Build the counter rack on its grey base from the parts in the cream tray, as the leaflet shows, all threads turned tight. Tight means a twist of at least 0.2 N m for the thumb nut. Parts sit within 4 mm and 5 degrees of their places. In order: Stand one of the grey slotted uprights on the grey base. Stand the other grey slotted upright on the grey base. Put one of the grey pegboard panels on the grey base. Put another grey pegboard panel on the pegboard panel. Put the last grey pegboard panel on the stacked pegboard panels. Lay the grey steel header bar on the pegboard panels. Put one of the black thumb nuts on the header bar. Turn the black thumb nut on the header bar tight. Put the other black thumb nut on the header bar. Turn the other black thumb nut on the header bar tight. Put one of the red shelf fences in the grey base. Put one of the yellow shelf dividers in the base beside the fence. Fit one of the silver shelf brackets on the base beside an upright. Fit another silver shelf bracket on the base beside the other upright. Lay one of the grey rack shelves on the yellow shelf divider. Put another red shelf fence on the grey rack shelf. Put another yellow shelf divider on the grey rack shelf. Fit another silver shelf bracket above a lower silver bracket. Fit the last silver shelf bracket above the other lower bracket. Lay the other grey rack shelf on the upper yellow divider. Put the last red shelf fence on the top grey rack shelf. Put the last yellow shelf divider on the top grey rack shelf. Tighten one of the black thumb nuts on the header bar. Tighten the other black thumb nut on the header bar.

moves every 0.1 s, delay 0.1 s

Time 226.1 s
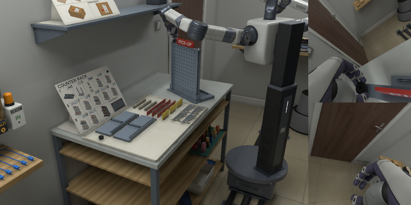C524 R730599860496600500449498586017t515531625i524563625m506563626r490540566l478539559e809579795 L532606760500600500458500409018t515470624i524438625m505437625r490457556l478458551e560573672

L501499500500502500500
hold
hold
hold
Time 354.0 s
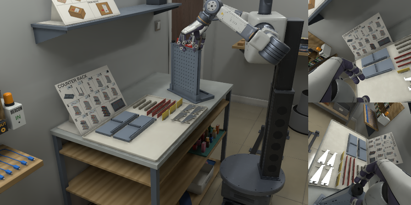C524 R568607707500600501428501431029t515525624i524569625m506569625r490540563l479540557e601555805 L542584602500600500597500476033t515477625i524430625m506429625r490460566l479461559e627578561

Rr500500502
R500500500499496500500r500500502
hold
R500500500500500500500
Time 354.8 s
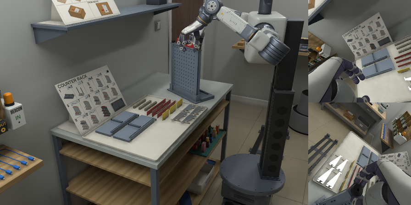C524 R568607706500600500447500415023t515528624i524566625m506565625r490540566l478540559e601559807 L542584602500600500597500476033t515477625i524430625m506429625r490460566l479461559e627578561

Rt500499500i499500500m500495500
Rt501506499i499497499m500498499
Rt502520494i498491497m499493496r500500498l501500498
Rt504531488i498485495m499488494r500500497
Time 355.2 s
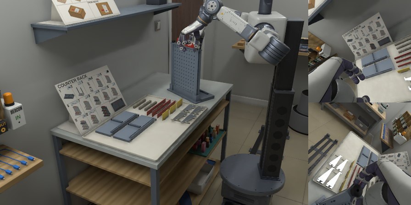C524 R568606706500600500447500415020t515527625i524564626m507562626r490540566l478540559e601559807 L542584602500600500597500476033t515477625i524430625m506429625r490460566l479461559e627578561

R500500500500501500500t503524491i498487496m499490495r500500497l501500497
Rt503524491i498486495m500489495r500500497
Rt503524491i498485495m500488495r500500497l500500498
Rt504525491r500500497l500500498
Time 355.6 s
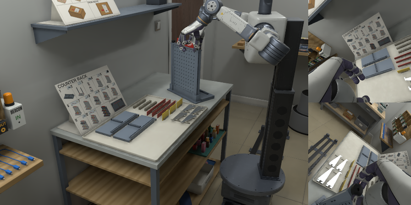C524 R568607706500600500446500416017t514531624i524564625m506562625r490540562l479540556e601559807 L542584602500600500597500476033t515477625i524430625m506429625r490460566l479461559e627578561

Rt504526490r500500497l500500498
R501500499501502500500t504527490i497485495m499488495r500501497l500501498
R501500499500505500500t504528489l500501498
R500500499500508500500i497484495m499487495r500501498l500501498
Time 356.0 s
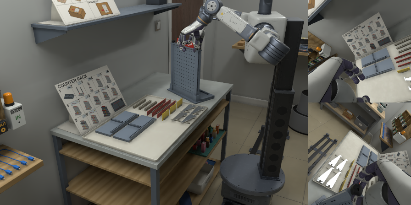C524 R568607706500600500445500416017t514530624i524563625m507562625r490540559l479540554e601559807 L542584602500600500597500476033t515477625i524430625m506429625r490460566l479461559e627578561

R500500500500510500500t505530487i497484494m499486493r500501498l500501498
R500500500500511500500t506532486i497483494m499485493
R501500500500512500500i497482493r500501499
R501500500500512500500t506533486m499485493r499502499
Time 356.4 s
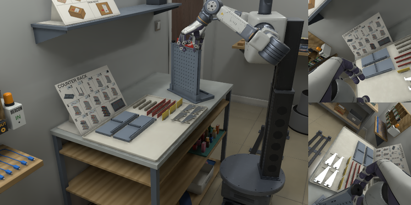C524 R568607706500600500435500424016t514531624i523563625m507562625r490541557l478542551e601557806 L542584602500600500597500476033t515477625i524430625m506429625r490460566l479461559e627578561

R500500500501511500500e499491494
R500500500501511500500
R500500500500511500500
R500500500500512500500
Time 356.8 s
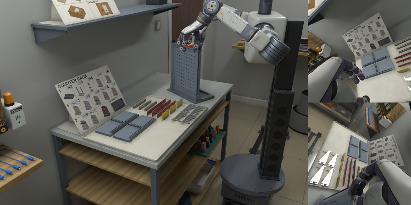C524 R568607706500600500424500435016t514531624i523563625m507562625r490543556l478542551e601554805 L542584602500600500597500476033t515477625i524430625m506429625r490460566l479461559e627578561

R500500500500512500500
R500500500500512500500
R500500499500511500500
R501500500501511500500e498490491
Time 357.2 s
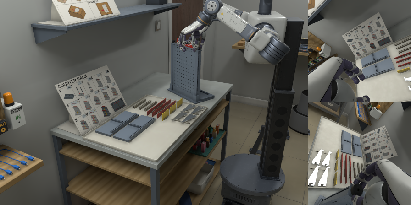C524 R568607706500600500415500448016t513531624i524563625m507562625r490543556l478542551e600552802 L542584602500600500597500476033t515477625i524430625m506429625r490460566l479461559e627578561

R501500500501511500500
R501500500500512500500
R500500499500512500500t507533485
R500500499500511500500
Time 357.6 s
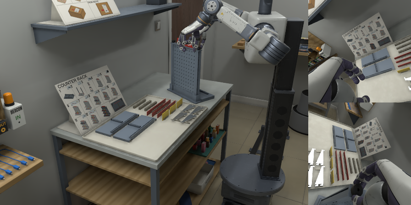C524 R568607706500600500408500462016t513531624i524563625m507562625r490543556l478542551e599549799 L542584602500600500597500476033t515477625i524430625m506429625r490460566l479461559e627578561

R500500499500511500500
R500500500500511500500
R501500500501511500500
R501500500501512500500
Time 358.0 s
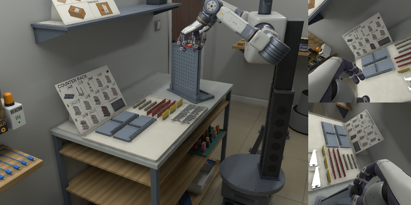C524 R568607706500600500403500476016t514531624i524563625m507562625r490543556l478542551e598547796 L542584602500600500597500476033t515477625i524430625m506429625r490460566l479461559e627578561

R501500499500512500500e498491488
R500500499500511500500
R500500499500511500500
R500500500500511500500
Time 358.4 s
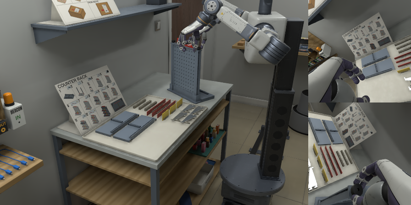C524 R568607706500600500400500492016t514531624i524563625m507562625r490543556l478542551e597544791 L542584602500600500597500476033t515477625i524430625m506429625r490460566l479461559e627577561

R500500500500512500500
R501500500500512500500
R501500500501511500500
R500500500500509499500
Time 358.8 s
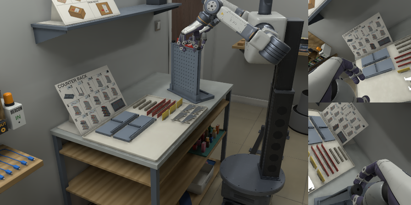C524 R568607706500600500400500508016t514531624i524563625m507562625r490543556l478542551e596542787 L542584602500600500597500476033t515477625i524430625m506429625r490460566l479461559e627577561

R500500499500507499500
hold
hold
hold
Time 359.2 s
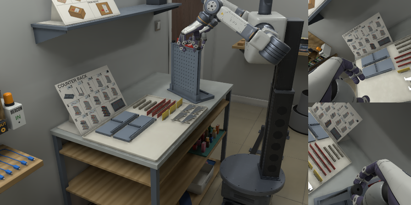C524 R568607706500600500402500518016t514531624i524563625m507562625r490543556l478542551e595541784 L542584602500600500597500476033t515477625i524430625m506429625r490460566l479461559e627577561

R500500500500499500500t506529489i498483494m499486494
R500500500500498500500t503514496i499492498m499493498
R500500500500498500500t500499500i500501500m500501500
R501500500500496500500t499498500i499503500m500503500
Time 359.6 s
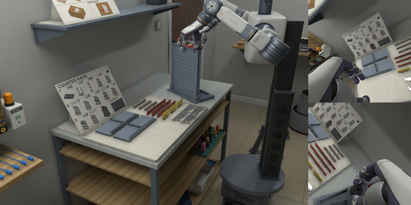C524 R568607706500600500401500516017t515530624i524564626m506562625r490543556l478542551e595542784 L542584602500600500597500476033t515477625i524430625m506429625r490460566l479461559e627577561

R501500500500489500500t500496500i499504500m501505500
R500500500500479500500t500494500i500506500m500506500r500499502l500499501e506506519
R500500500500467500500t500496500m500506500r500498506l501498505
R499500501500457500500i500501500m500503500r500499504l500499504
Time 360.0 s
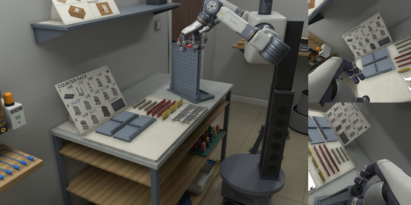C524 R568607706500600501401500490030t515524624i524570626m506569625r490542558l478540553e597544791 L542584602500600500597500476033t515477625i524430625m506429625r490460566l479461559e627578561

R500500501500451500500r501497504l500499503e513525541
R499500501499452500500m500499500r500498504l500500502
R499500500499459500500
R499500500499470500500r500500502l501500502
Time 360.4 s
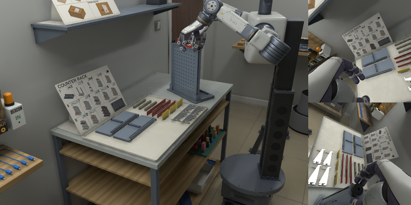C524 R568607706500600501421501438030t515524624i523570626m507570625r490539563l478540556e600551802 L542584602500600500597500476033t515477625i524430625m506429625r490460566l479461559e627577561

R499500500500483500500r500501502
Rl500500502
R500500500500499500500l500500502
Rr500500501
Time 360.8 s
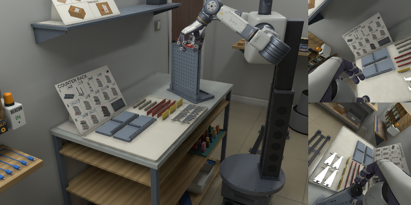C524 R568606706500600500436500423030t515524624i523570626m506569625r490540566l478540559e601557806 L542584602500600500597500476033t515477625i524430625m506429625r490460566l479461559e627577561

hold
Rt500505500i500494500m500495500l501499500
hold
Ri500494500m500495500
Rt500504500i500499499m500495500
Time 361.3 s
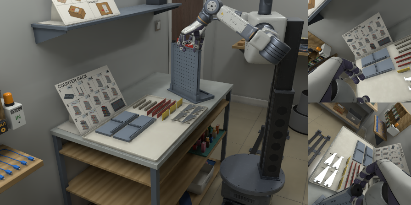C524 R568607706500600500436500423022t515528624i524565626m506565625r490540566l479539559e601557806 L542584602500600500597500476033t515477625i524430625m506429625r490460566l479461559e627577561

Rt500499500m500495500
Rt501506499i500494499m500497499
Rt502519494i499488497m499493496r500500498l500501498
Rt502522493m499492496r500500497l501500497
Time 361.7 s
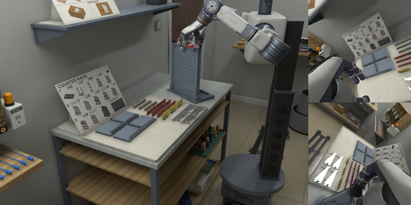C524 R568606706500600500436500423020t515527625i524563625m506562626r490540566l479539559e601557806 L542584602500600500597500476033t515477625i524430625m506429625r490460566l479461559e627577561

R500500500500501500500t502523492i498488496m499491496r500500497l501500497
Rt503524492i497487496m500490496r500500497l501500497
Rt503525491i497486495m500489495r500500497
Rt503526491i497485495r500500497l500500498
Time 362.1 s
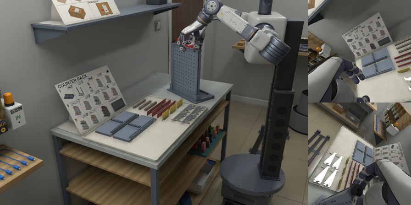C524 R568607706500600500435500424017t514530624i524562625m506562625r490540562l479539555e601557806 L542584602500600500597500476033t515477625i524430625m506429625r490460566l479461559e627577561

R500500500500501500500t504526490r500500497l500500498
R500500500500503500500t504527490m500488495l500500498
R501500500500506500500i497484494r500501497l500501498
R501500500500508500500t504528489
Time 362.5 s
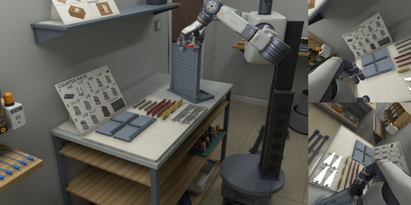C524 R568607706500600500433500426017t514530624i524562626m506562625r490539559l479539553e601556806 L542584602500600500597500476033t515477625i524430625m506429625r490460566l479461559e627577561

R500500500500510500500i497483494m499487494l500501499e500490495
R500500500500511500500t505529488r499501499l500501499
R500500500500511500500t505530488
R500500500500511500500i496483494m500486494r500502499l500501499
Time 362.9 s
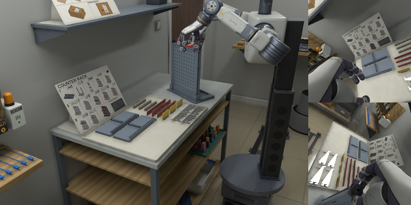C524 R568607706500600500423500437016t513530624i525562625m506562625r490541557l478541551e601553804 L542584602500600500597500476033t515477625i524430625m506429625r490460566l479461559e627578561

R500500500500511500500t506531487i496482493
R500500500501511500500m499485493
R500500500501511500500t507532486r499501499
R500500500500511500500t507533486i495481493
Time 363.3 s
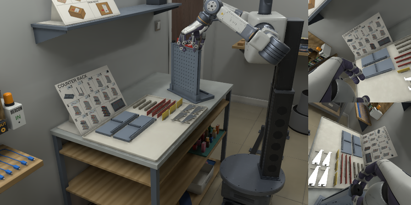C524 R568607706500600500415500447016t513530624i525561625m506562625r490542556l478542551e601551803 L542584602500600500597500476033t515477625i524430625m506429625r490460566l479461559e627578561

R500500500500511500500
R500500500500511500500
R500500500501510500500
R500500500500510500500
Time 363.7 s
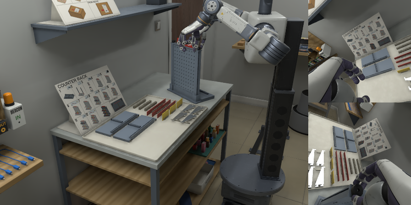C524 R568607706500600500408500461016t514530624i524562626m505561625r489543556l478542551e599549800 L542584602500600500597500476033t515477625i524430625m506429625r490460566l479461559e627578561

R500500500500511500500
R501500501500511500500
R501500501501511500500e498491489
R500500500501511500500t507533485i497480491
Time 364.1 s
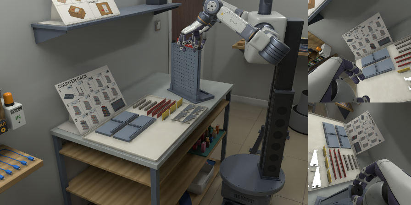C524 R568607706500600500403500474016t514530624i524562626m505561625r489543556l478542551e598547796 L542584602500600500597500476033t515477625i524430625m506429625r490460566l479461559e627578561

R500500500500511500500
R500500500500511500500
R500500500500511500500
R500500500500511500500
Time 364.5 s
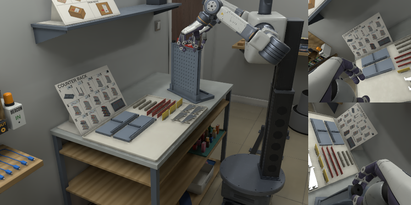C524 R568607706500600500401500489015t514531624i526561625m505561625r489543556l478542551e597545792 L542584602500600500597500476033t515477625i524430625m506429625r490460566l479461559e627578561

R500500500500511500500
R500500500500510500500
R500500500500511499500i494480492
R500500500500511499500e499492487
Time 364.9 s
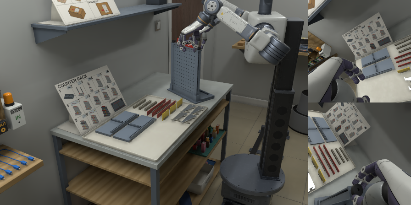C524 R568607706500600500400500504015t514531624i526561625m505561625r489543556l478542551e596543788 L542584602500600500597500476033t515477625i524430625m506429625r490460566l479461559e627578561

R500500500500511500500
R501500500501511500500
R501500500501510500500
R500500500500508500500
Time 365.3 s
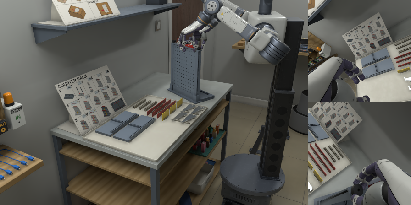C524 R568607706500600500402500519016t515531624i523563626m505561625r489543556l478542551e595540784 L542584602500600500597500476033t515477625i524430625m506429625r490460566l479461559e627578561

R500500500500505500500
hold
hold
hold
